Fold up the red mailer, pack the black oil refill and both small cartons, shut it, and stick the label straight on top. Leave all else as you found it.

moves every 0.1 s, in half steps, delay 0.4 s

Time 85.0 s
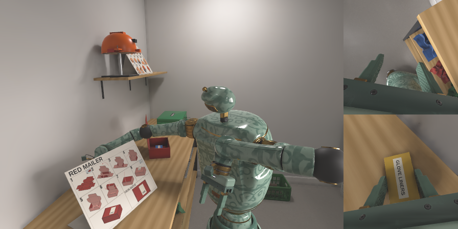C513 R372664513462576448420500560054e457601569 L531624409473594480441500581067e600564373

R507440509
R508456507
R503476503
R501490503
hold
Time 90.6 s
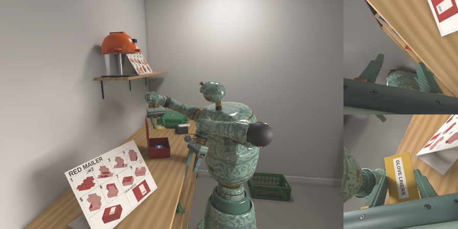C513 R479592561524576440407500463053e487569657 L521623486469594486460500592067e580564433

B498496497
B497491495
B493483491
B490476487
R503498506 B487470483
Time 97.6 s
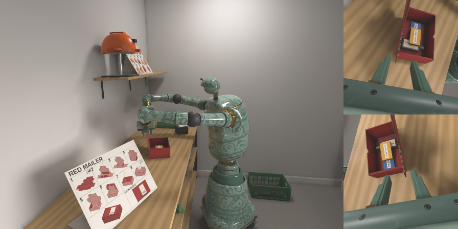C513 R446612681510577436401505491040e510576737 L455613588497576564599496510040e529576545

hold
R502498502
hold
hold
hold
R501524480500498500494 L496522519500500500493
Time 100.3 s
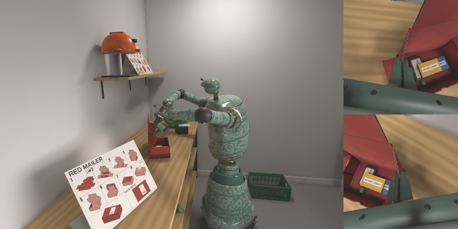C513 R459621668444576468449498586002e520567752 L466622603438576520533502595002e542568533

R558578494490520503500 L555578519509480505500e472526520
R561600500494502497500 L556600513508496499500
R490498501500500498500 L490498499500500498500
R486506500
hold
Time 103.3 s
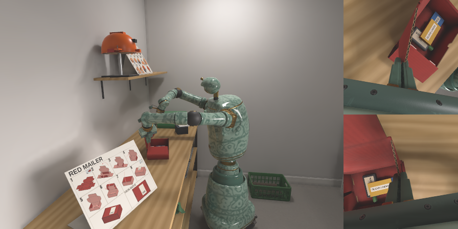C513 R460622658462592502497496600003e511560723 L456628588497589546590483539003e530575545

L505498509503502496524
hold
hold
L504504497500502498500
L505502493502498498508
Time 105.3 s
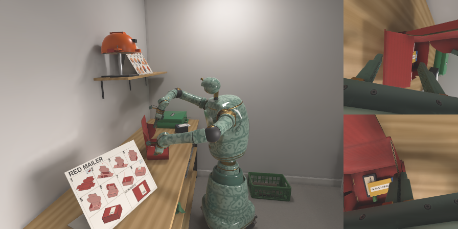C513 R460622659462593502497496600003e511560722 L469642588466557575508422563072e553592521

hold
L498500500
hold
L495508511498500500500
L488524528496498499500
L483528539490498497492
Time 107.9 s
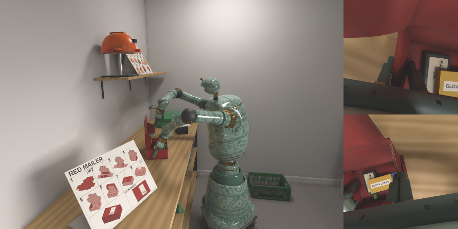C513 R460622659463593503497496600002e511560722 L462662603453588499499501600029e524574554

L500504500498502502494
L500502500498502502490
hold
hold
hold
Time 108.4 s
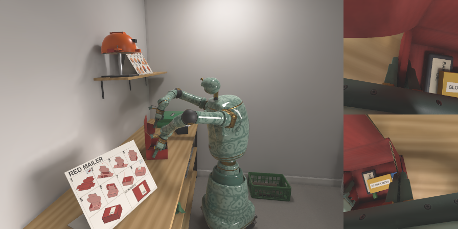C513 R460622659464593503497496600002e510561722 L462662602454589499498500600011e525575553

R498506502 L498510500500504502507
R498508502 L498518500
R498512500 L498526500
R496512501 L498534500
L498536500500504502505
L498540500
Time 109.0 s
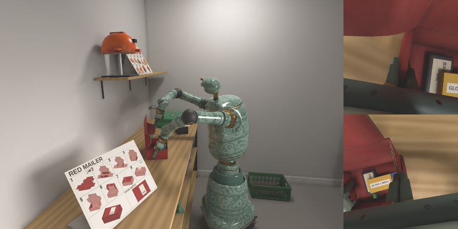C513 R461623659464593503497496600002e510561722 L462662602454589499498500600009e524575553

hold
L498540498501504504510
L496538499501504504503
R494504499500500500500 L496504499500500500500
hold
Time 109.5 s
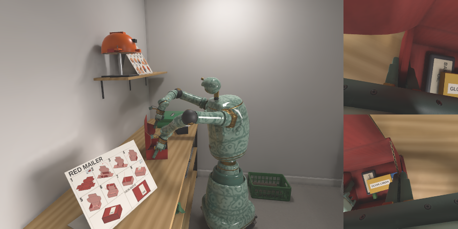C513 R461623659463593502497496600002e510561722 L462663602454589498497501600010e524576553

hold
L498504498501502504497
hold
L498504500501502504497
L500504500501502504511
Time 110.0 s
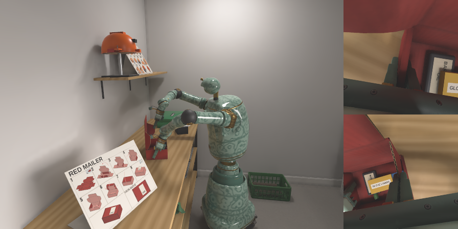C513 R460624659462593501498498600002e510562723 L462663602456590497496501600013e524576554

hold
hold
R502502500 L500504498
L500504498501500504504
L510476499501502504500
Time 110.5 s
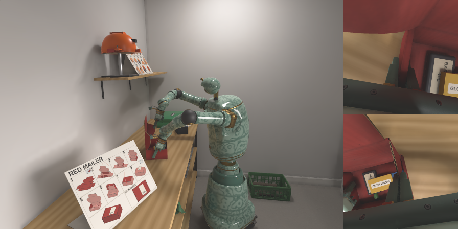C513 R460624659463593501498498600002e510562723 L462663601456590497496501600012e524576554

L524432501501504504510
L537398505500514502500
L550396511499528496511
L546420524501548492500e539450473
L530448542503568492509
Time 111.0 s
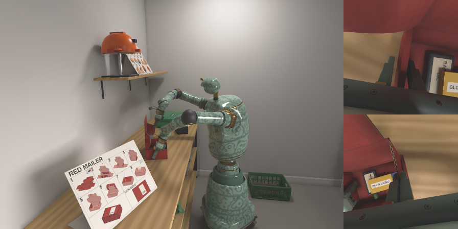C513 R460624659462593501498498600002e510562723 L463662602456590499497500600026e524575553

L513472555503578494500
L506484558505582495509
L502494558506582497500
L496502559508582501507
L490514558511582507500
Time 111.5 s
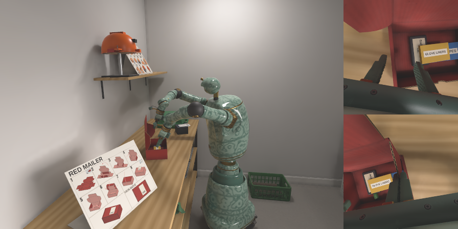C513 R460624659462593501497498600002e510562723 L472640607460591514530499595056e533562545

L482526559514580512506
L480544559514574514500
L478560563514568516500
L485564556512548513500
L492560543505522505500
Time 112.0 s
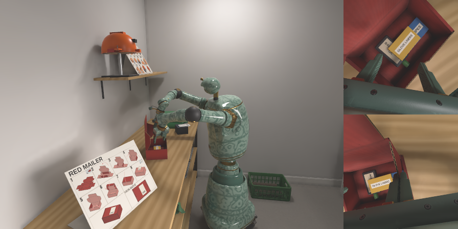C513 R460624659462593501497498600002e510562723 L472640622482589541586495550072e528572548

L497540525502506502500
hold
hold
hold
L500504502
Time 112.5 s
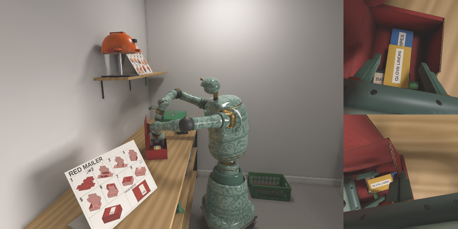C513 R460624659462593501497498600002e510562723 L467654637497584554600501503078e520589559

L497520508498494498500
L492538517497490496497
L494542517
L497534510
L500518502
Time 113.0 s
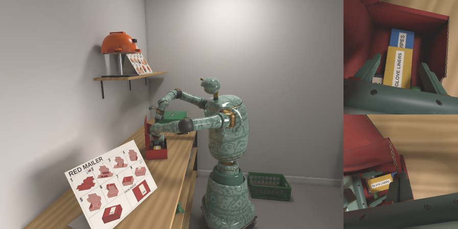C513 R460624659462593501497498600002e510562723 L467656638497583555600502503078e520591560

L500506500
hold
L500498500500500500475
hold
hold
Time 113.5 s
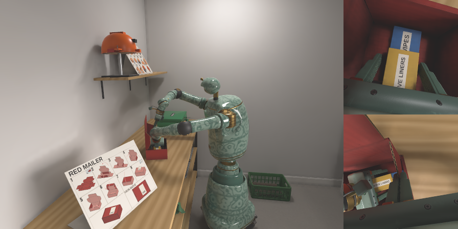C513 R460624659462593501497498600002e510562723 L466665641496584554600500507075e518596564

hold
hold
L501498496
L503498490500500502490
L502498484
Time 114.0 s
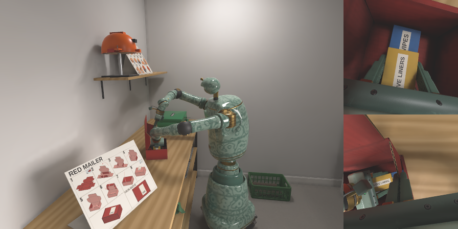C513 R460624659462593501497498600002e510562723 L466665641496584554600500507056e518596564

L502498482500500500500
L500498488
hold
hold
hold
L502500500500500500512
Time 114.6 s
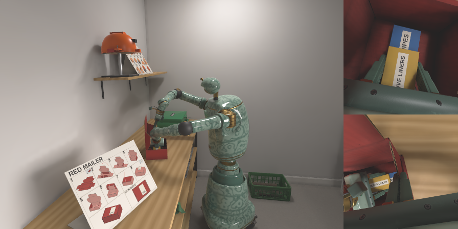C513 R460624659462593501497498600002e510562723 L466665638496584554600500507056e519595562

hold
hold
hold
L503474492
L507432477502498500500
L515400462502496500496
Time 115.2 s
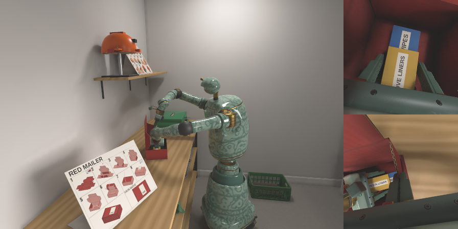C513 R460624659462593501497498600002e510562723 L466665638496584554600500507068e519595561

L524394452504496497500e529438444
L529400446505494493496e536442441
L528406436507492491500
L522414424507490491495
L517422415507488491500
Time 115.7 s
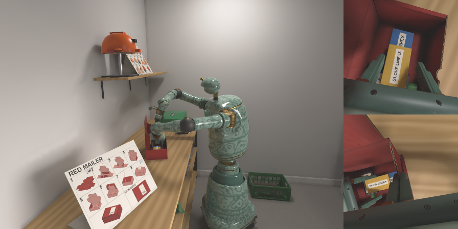C513 R460624659462593501497498600002e510562723 L468650632495584555600500509064e522589555

L514426411507488489495
L512428410507488489500
L502430407505484495497
L485436405505480505500
L461446406502476516496e544488468
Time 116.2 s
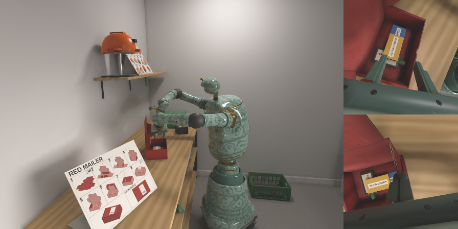C513 R460624659462593501497498600002e510562724 L474627614495580559598493519050e533577539

L438462413499474526500e533492477
L434484440497478527497
L448514485498488516500
L465524511
L485516512
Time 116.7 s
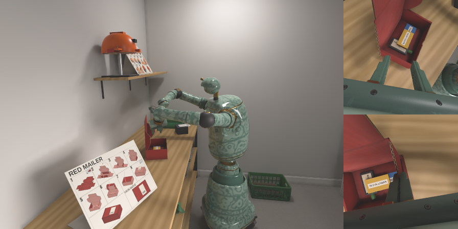C513 R460624659462593501497498600002e510562723 L469611590480577561594497535043e546573528

hold
hold
hold
L496514515502488498496
L491528525501478496492
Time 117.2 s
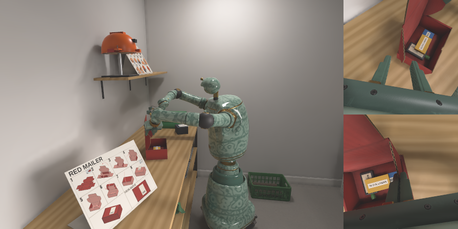C513 R460624659462593501497498600002e510562723 L459613586468575558591506542040e545575529

L490536532501474496500
L490534530502474498500
L493528525502478498500
L496520517502486498468
L497510508502492500500
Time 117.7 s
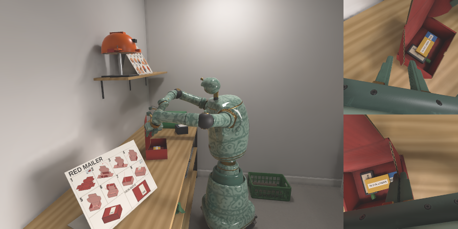C513 R460624659462593501497498600002e510562723 L458617589464575555586504551032e544575529

hold
hold
R500500500504500497513 L501504504498498500500
R498500500 L505504509498476500500
R496498501 L514504516498452500500
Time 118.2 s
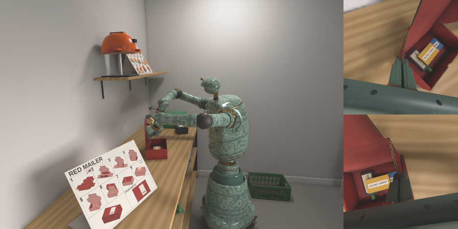C513 R460624659462592501498498600002e510562723 L457622594457575550577502563002e543575530

R492496499501498508500 L519506522497438496500e499444520
R488496500498496518500 L518506526497434490500
R490496499496496517500 L514506528496434486500
R496498501497498508485 L512506529496434482500
R500500500500500502500 L510508529497434478500
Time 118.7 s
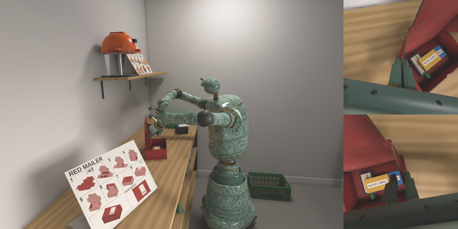C513 R459624659462593502498497600015e510562723 L458623596446575539560502580002e544572530

L508510529499436476500
R506504497499502506500 L511512523502456482500
R512508498500502516500 L518516512502478488500
R522514497501504522500 L527524506502490500500
R532522498499506522500 L533530508501492510500
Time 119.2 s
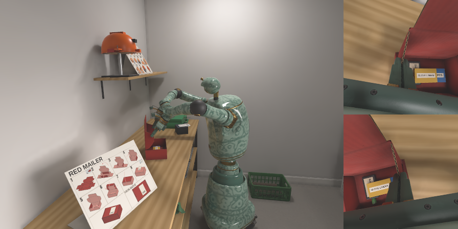C513 R458623659454589500496498600002e511561724 L461622602441581502503500600002e536559543

R536528499498504518500 L537536507504496512500e501502496
R536532499497500510500 L535540505503500510500e501506492
R526526499498498502500 L527532503e499514490
Le497510496
L504512501501502494500
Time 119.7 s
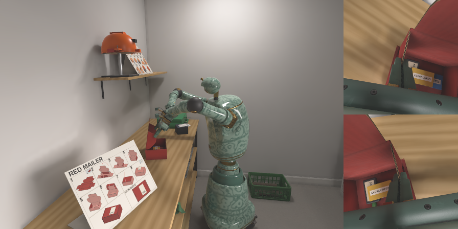C513 R463626659439579500501501600002e511561726 L466625605439578491484499599002e533557551

hold
hold
R510512499501498496500 L510516503
R518524500500498498500 L519524504503504496500
R526536501 L527536504504504497500
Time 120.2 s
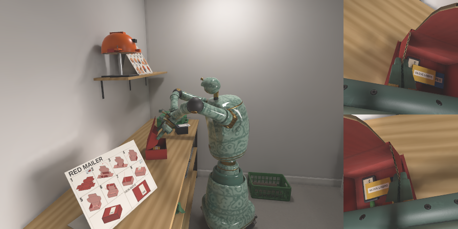C513 R466629659435576499501502600002e511562726 L470629605434575491484497599002e533557550

R529544502499498496500 L529544504504504497500
R527548503499496494500 L527548503503504496500
R522548501499494494500 L523548503501506496500
R516544502501496496500 L516544502
R512538500502496498500 L512538500500506498500
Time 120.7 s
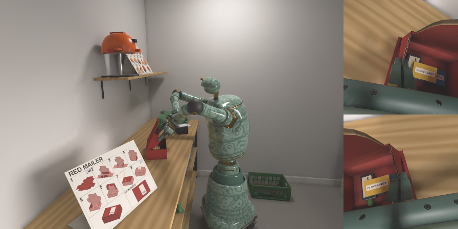C513 R470633659433574498500503600002e510563726 L473633606433574493484495599002e532559549

R508532501 L508532499
R504524501502498498500 L504526501
R502516500 L502516502501502494500
hold
L500506500499502496500
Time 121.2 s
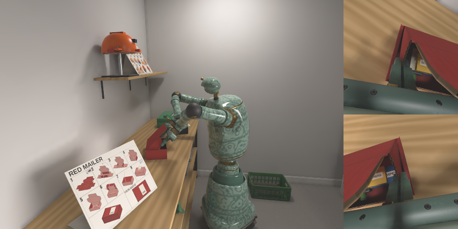C513 R474643659432573495497504600003e509569726 L478642606430572495488495599002e530564549

L498506500
hold
L498506500499502496520
hold
hold
hold
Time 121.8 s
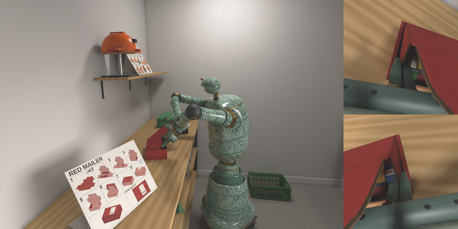C513 R474644660431572495497504600002e508570726 L478644606431572496488494599002e530566548

L508496499499500496500e502492502
L542478496500500484500e521468489
L577462484502502469500e546456464
L572462450509504464500e576478421
L546476419519502463496e599510392
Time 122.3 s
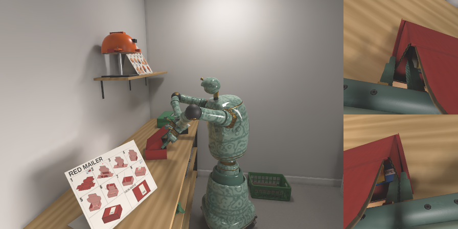C513 R474645659431573495497504600002e508570726 L478645606432573496489495599022e530567548

L510482410529492464500e596526402
L480480422536478465495e568526436
L444474459538460469500e512518484
L421468494534446471496e465504523
L409466514533440471500e443496544
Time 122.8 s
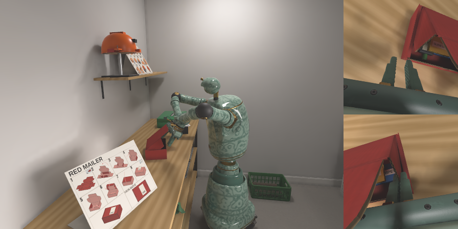C513 R474645659432573495496504600002e508570726 L491638595454588505487488598018e544562534

L408466518533436471500
L407468516533436471500
L408470518531438474492
L413484532529438476500
L422502551527440478500
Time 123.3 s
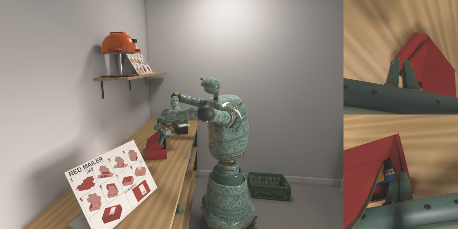C513 R474645659432573495496503600002e508570726 L474630589473594520443468575008e546565531

L443528570520450483500
L463550586513462490500
L476562594507466495500
L480564593505468495500
L481570587505474495500
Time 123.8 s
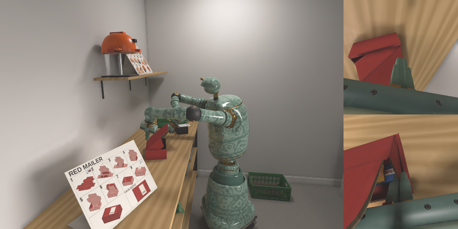C513 R474645659432573495496503600002e508570726 L451626598480593532407472524000e529569548

L484576577504482497500
L491570556502490500500
R500504500499500496520 L498556533
L504534514
hold
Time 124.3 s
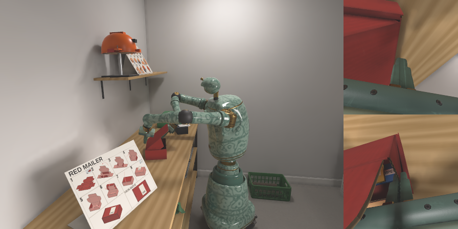C513 R474645659432573495496503600002e508570726 L445643621477592533403477496000e519578564

hold
R508494503500500498500
R540476511502500484500e512470515
R570458525502500467500
R564458556495500460500
